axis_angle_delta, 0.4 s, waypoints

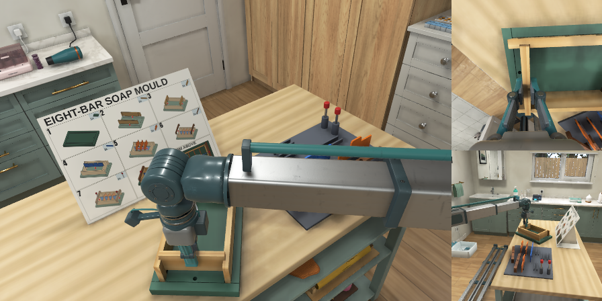R 727 -577 82, 0 0 -100, -58 -81 0, 11. Base. Camera 810 -191 657, -35 -70 -63, -85 52 -10

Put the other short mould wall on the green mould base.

position: 0.0 0.0 -1.3; gripper: 0.0
base: 0.0 0.0 0.0
